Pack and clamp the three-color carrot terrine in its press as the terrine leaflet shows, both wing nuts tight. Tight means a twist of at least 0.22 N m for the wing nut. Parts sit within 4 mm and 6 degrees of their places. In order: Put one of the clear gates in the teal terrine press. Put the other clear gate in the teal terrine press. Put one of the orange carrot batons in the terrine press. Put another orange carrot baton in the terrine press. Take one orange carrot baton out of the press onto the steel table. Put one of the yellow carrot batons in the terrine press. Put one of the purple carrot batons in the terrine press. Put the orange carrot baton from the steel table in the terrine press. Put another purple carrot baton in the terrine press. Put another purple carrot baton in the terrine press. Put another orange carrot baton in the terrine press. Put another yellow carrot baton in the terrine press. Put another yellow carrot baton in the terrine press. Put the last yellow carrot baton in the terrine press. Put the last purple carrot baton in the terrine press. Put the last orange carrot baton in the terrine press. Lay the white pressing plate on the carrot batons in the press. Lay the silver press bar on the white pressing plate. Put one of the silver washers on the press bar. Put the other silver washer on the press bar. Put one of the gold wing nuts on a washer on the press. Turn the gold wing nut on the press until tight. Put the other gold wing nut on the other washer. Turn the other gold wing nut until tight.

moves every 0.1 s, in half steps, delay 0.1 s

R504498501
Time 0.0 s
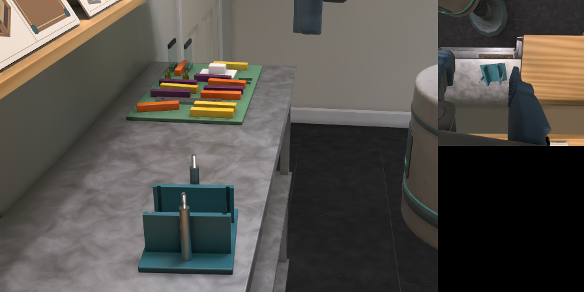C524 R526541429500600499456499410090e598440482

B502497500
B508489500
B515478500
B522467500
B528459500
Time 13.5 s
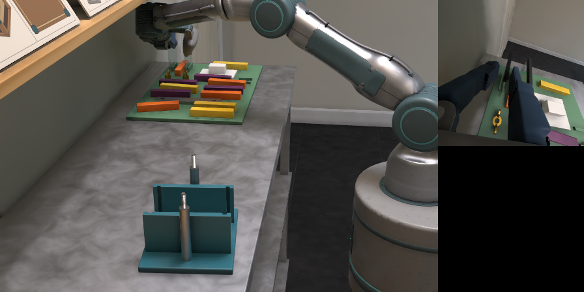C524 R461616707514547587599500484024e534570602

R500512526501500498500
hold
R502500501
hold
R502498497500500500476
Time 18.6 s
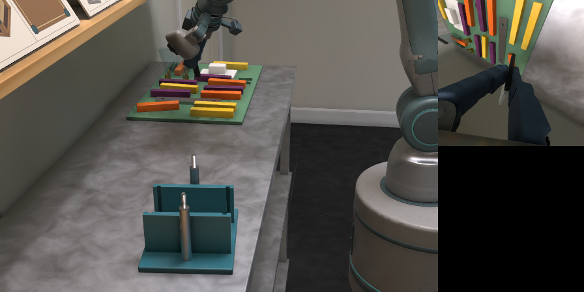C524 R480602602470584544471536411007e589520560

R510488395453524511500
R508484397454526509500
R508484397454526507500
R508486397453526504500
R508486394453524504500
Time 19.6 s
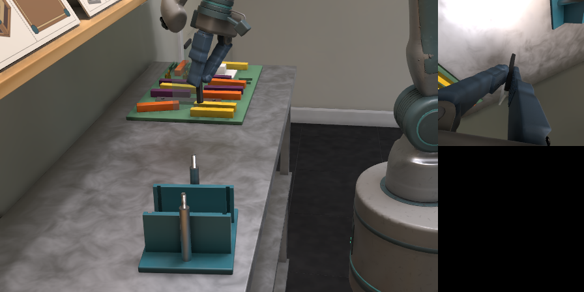C524 R485596546470594483429466439007e598518557

R502484394455522489500
R501484393454524487500
R498486393454522484500
R492488394455520482500
R490490394458520479500
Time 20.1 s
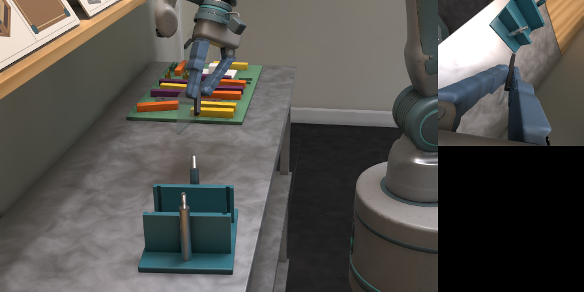C524 R485594518475585453413459472007e595519556

R487492395459518478500
R481496395459516475500
R476500396460514473500
R467504400464512471500
R462508406470510471500
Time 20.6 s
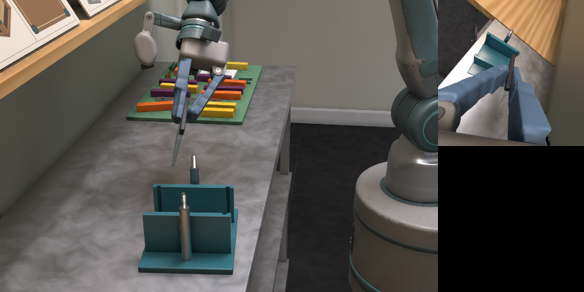C524 R481594490484569429403477499007e583522552

R458512415474506472500
R458514428479504475500
R466512450484502482500
R478506470487502490500
R488500486
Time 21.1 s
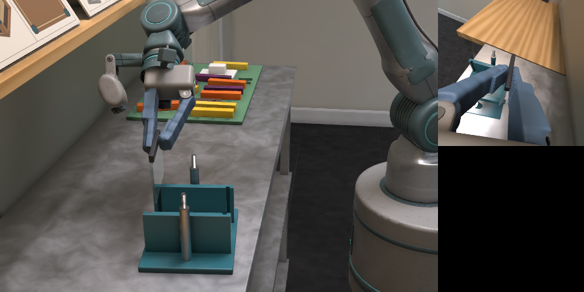C524 R471599472495558418400501506007e563531546

hold
R501496498500500500500
hold
hold
R502496501
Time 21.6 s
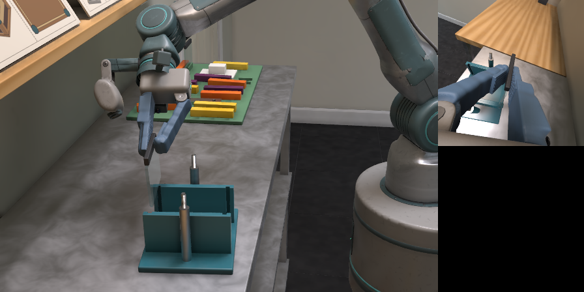C524 R470599470496556417400502506007e560532545

hold
R502496504
hold
R502496504
R503496502
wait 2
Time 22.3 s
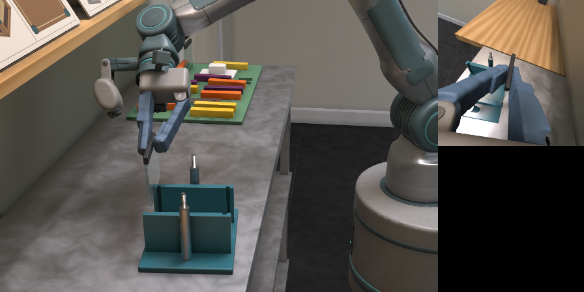C524 R470599471496556417400502506007e560532545

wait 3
R502500501499500502500
R500506500498500503500
R498510499
R498508496
R499504494
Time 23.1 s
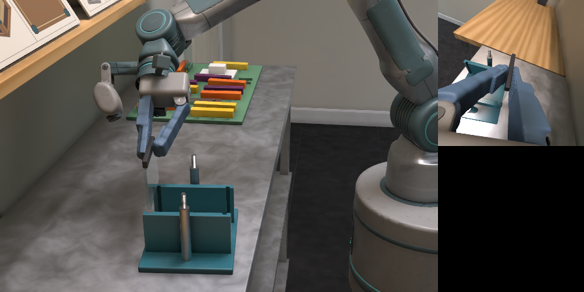C524 R469601471495555417400501506007e560532545

R502500491
R505498494
R506498492
R509498492
R510498490
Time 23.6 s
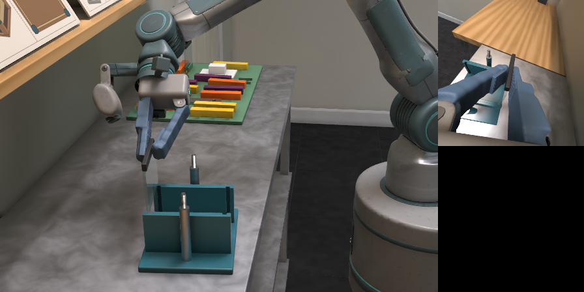C524 R469601470495556418400500507007e559533544

R510498490
R509500492
R505502494496500499500
R501502496493498499500
R500504497488496498500
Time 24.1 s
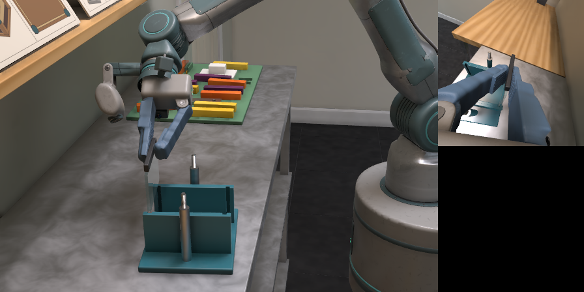C524 R470601469494555417400499507007e560532544

R500506500486494499500
R503510502484496500500
R504510501484500500500
R506510499490502500500
R505510497496504499500
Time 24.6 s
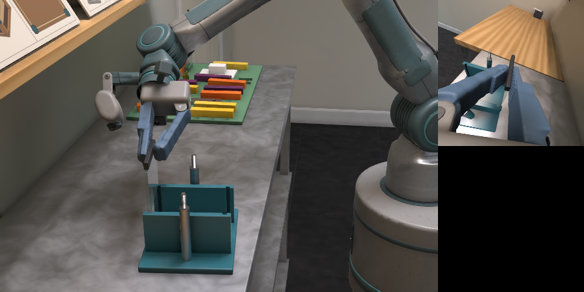C524 R469602471495545411400500505007e557534546

R507510495498504499500
R505512497496504499500
R504514498
R503516500498498499500
R503516500
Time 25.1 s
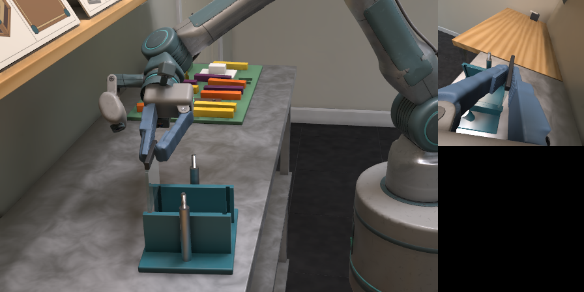C524 R470602471493543410400499507007e558533546

hold
hold
R503504500
R503494500
R504488501506500499500
R504482501511500499500
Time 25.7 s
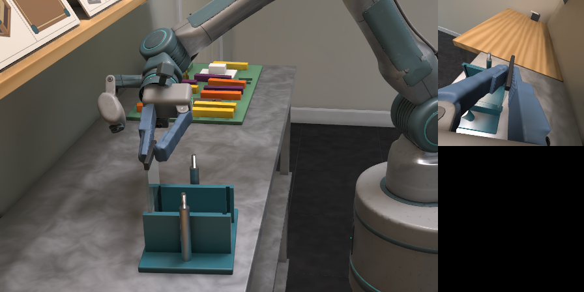C524 R469602471494543410400500507007e558534546

R506482502514500498500
R503486502514500498500
R502488501513500500500
R502488501513500500500
hold
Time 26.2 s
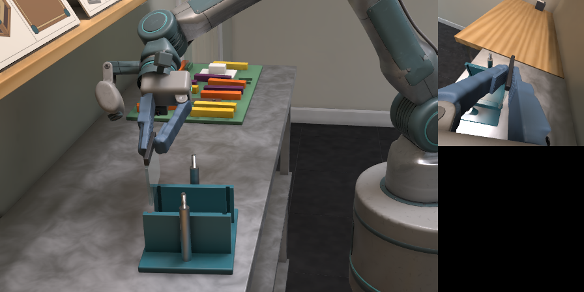C524 R470599471495553415400501507007e560532545

hold
hold
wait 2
R504496501
hold
hold
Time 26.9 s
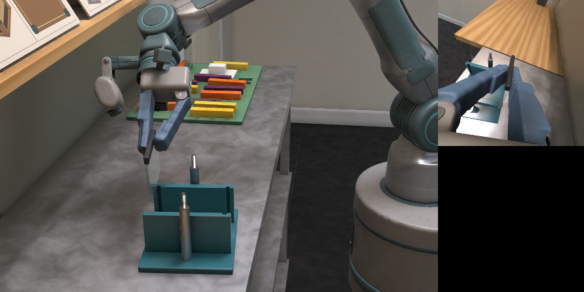C524 R470598471495556417400501507007e561532545

R503498500
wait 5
R502504501490500500500
R499510502480500499500
R497512500
R497508498494502501500
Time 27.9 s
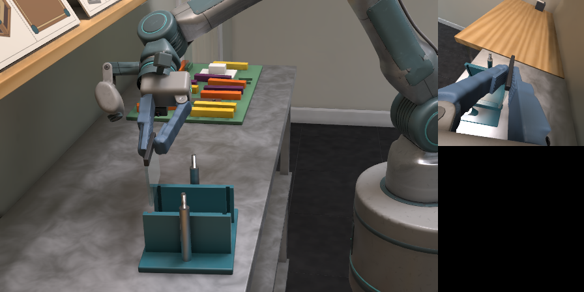C524 R469600471495550413400501507007e559533546

R501504493
R502500491500500500500
R505498494
R508498493
R511498493
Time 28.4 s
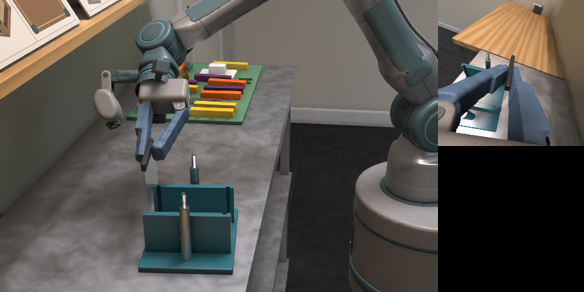C524 R469601469494548413400501507007e558533545

R512498492
R512500492
R512500492
R504500495496498499500
R500498500494498498500
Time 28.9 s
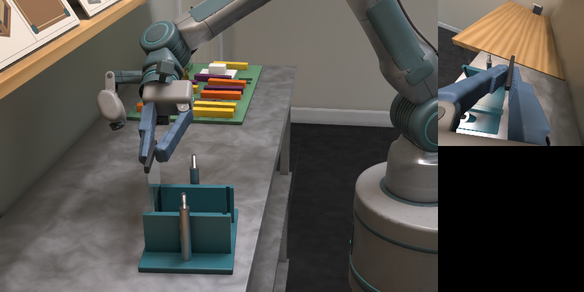C524 R470601468493548413400501508007e560532545

R499498502490496500500
R500500503487494500500
R502502504484496500500
R503504505484498500500
R505504504489502501500
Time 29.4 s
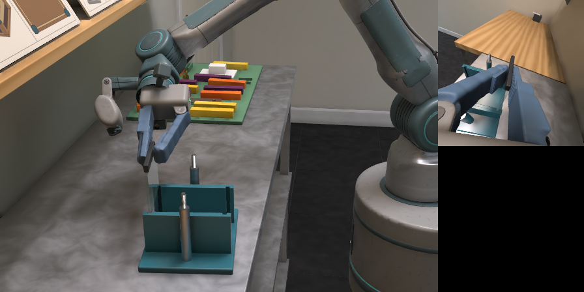C524 R469602469496541409400502505007e556535546

R505508504493506499500
R506510505496508499500
R506512505497508498500
R503514505498502499500
R503506505497496500500
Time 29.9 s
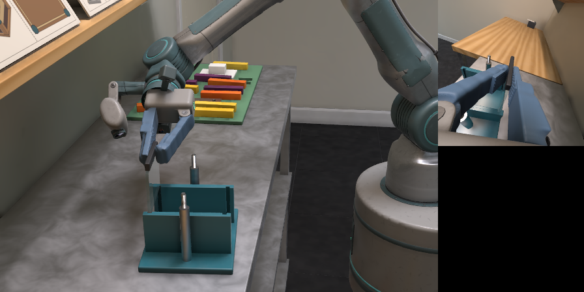C524 R470603470492535407400501509007e557534546

hold
hold
R503496502501500498500
hold
hold
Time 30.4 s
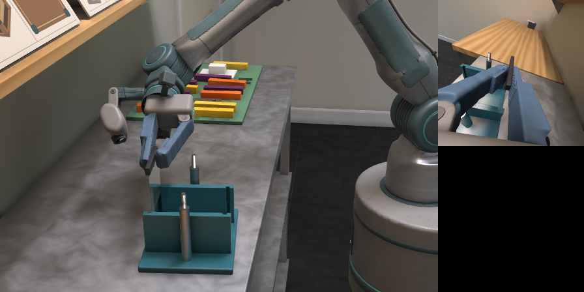C524 R470604470494534406400501507007e555535547

R503504502506500499500
R502514504508500499500
R503530505508500499500
R503542505
R503546505
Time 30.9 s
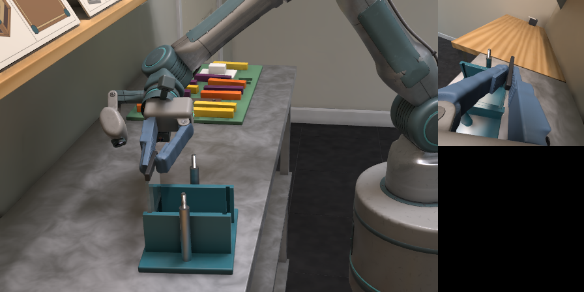C524 R470608470494537407400501507007e554536546

R503546505
R503536505
R505524504
R505512504
hold
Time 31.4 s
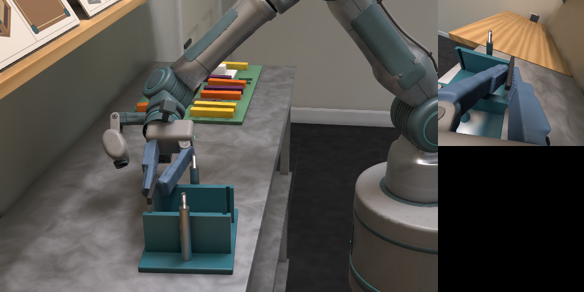C524 R470618470494537407400501507007e550539545

hold
hold
R503500502503498500510
R503500502503498500509
hold
hold
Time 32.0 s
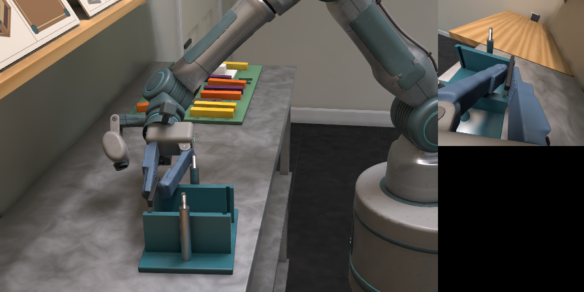C524 R470619471494537407400501507016e549539545

hold
hold
hold
hold
R500490503
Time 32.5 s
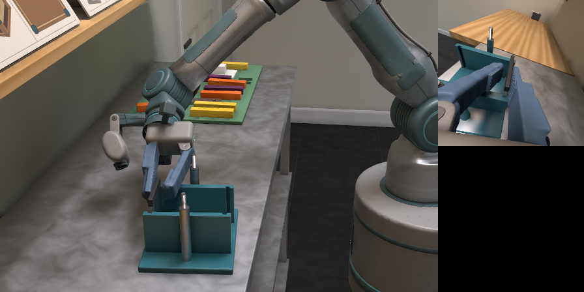C524 R470619471494538408400501507016e550539545

R498480509
R499462517500502500500
R501448524502502501500
R503452531505498504500
R501466537508496509500
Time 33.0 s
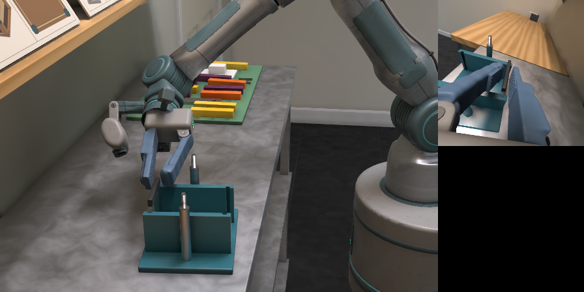C524 R469612474493539408400501508016e553536547

R496484553515494517500
R497494572523492526500
R500500587529488534500
R505502596533486536500
R507508600535482536500
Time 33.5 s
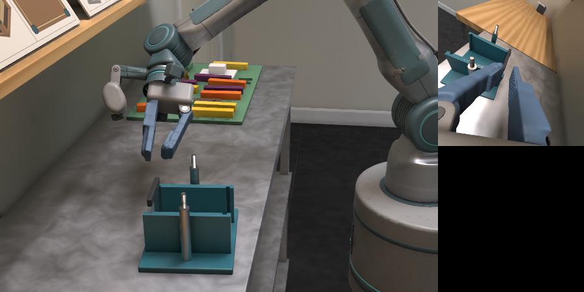C524 R468608490491552415402481499016e559532553

R509512602538480533500
R509514602538478530500
R511514601539476528500
R511514601540474527500
R513514602540474524503
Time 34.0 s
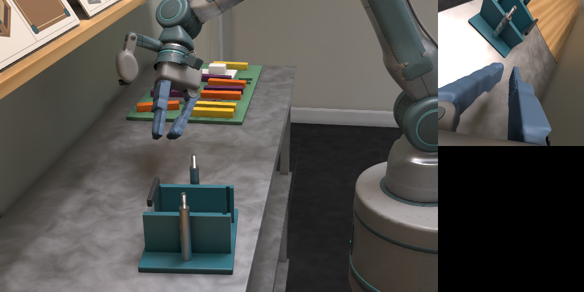C524 R470611518486574434414457471016e567528558

R513514602539472521503
R513514602541470520500
R511514601540468517500
R513512602540466514500
R510512603541466512500
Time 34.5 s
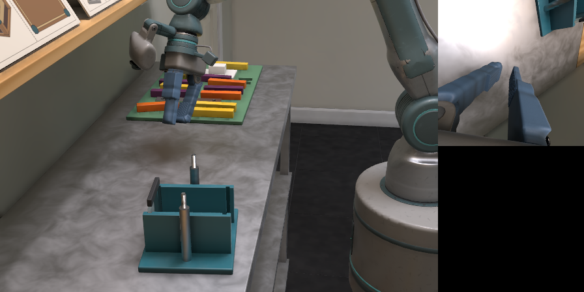C524 R472616545483590460436459435019e572525561

R510510603541466510500
R511510601541464507500
R513510602540464504503
R513508602540464501500
R510508603540462498500
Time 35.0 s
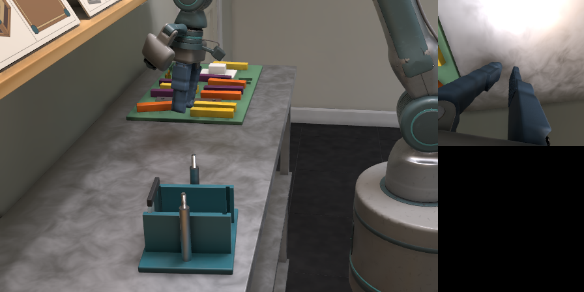C524 R475619573484598489465484408019e574525564

R510508603541462497500
R509506602541462494500
R509504602540464491500
R509506602540464488500
R509504602538462484500
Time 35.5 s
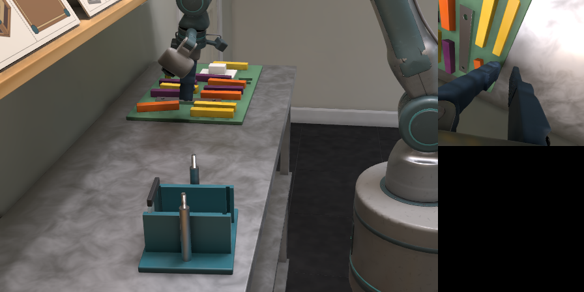C524 R477621601486597519500519402022e573526566

R509502602538464482503
R507500603536464480500
R506500602536466477500
R506498602536466475500
R503498602535466472500
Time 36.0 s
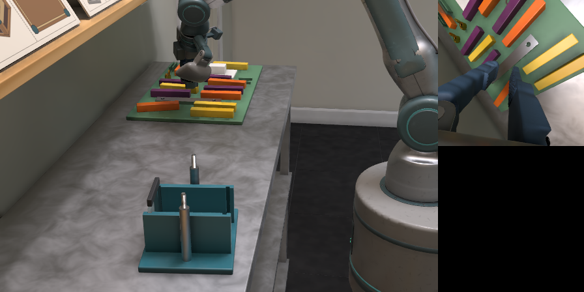C524 R479622628491588547537546420025e568528571

R503494602534468471500
R500490602532470467500
R497486603530472462500
R494484603528474461500
R493482602525476459500
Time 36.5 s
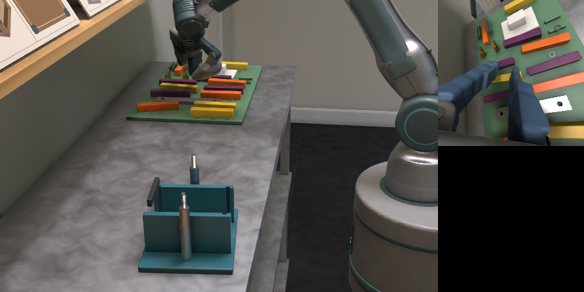C524 R479621656498573568572549450025e560534578

R491478601524476458500
R490474599523478455500
R490472599522480453500
R489474591517484457500
R490476579513488462500
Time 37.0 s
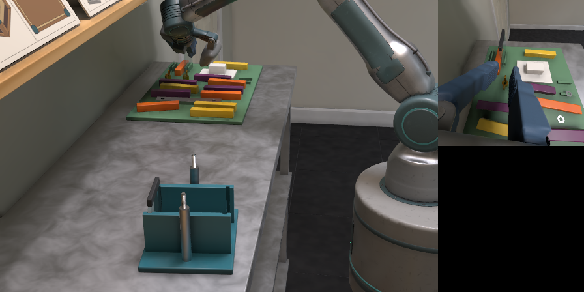C524 R476615684508556582595522476025e550545589

R491480557511490470500
R494488536508494481500
R498492516505496491500
hold
hold
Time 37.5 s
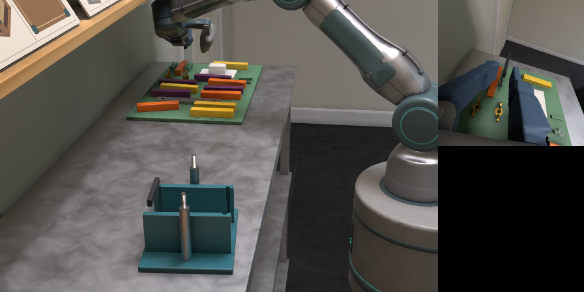C524 R474611698514548587599500484025e544554596

hold
hold
hold
R501498496
hold
hold
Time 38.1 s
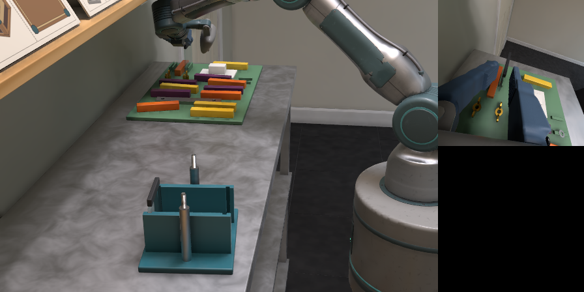C524 R473611698513547587599500485025e544553596

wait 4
R501508511
R503518525500502500500
R503528538500504500500
R505528542
R503522535
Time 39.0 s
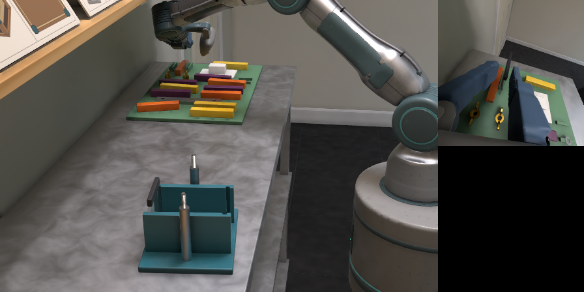C524 R473615703515547587599500483025e542558599

R500512523502500501500
R500504510
hold
hold
R501496498500500500475
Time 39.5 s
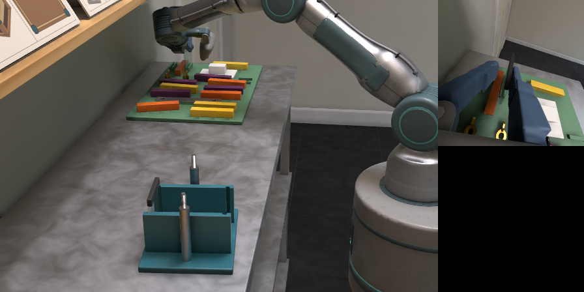C524 R473619709515547587598501483025e540562603

R501496498
hold
hold
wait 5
R501494498
hold
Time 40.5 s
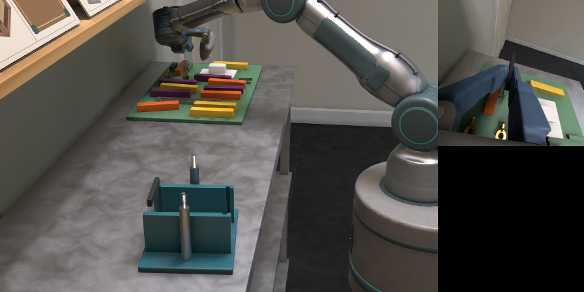C524 R473619709515547587599500483007e541562603

hold
hold
R501486496
R501474496
R502466497
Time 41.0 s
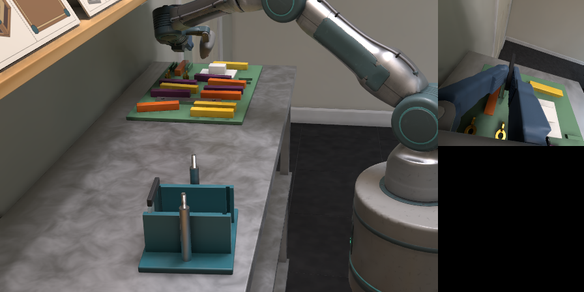C524 R473617709515547587599500483007e541562603

R501472498
R501482498
hold
hold
hold
hold
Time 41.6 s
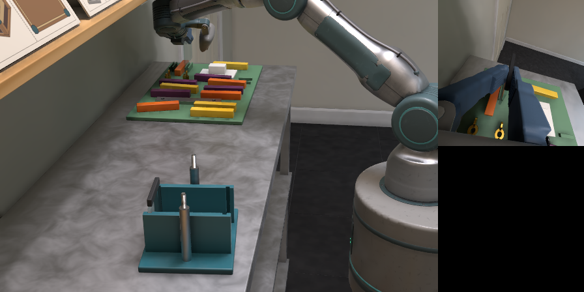C524 R473613709515547587599501483007e541560602

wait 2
R508490486503502505500
R515480471506504515500
R523468449508506525500
R531466430509510533500
R536468411509512540500
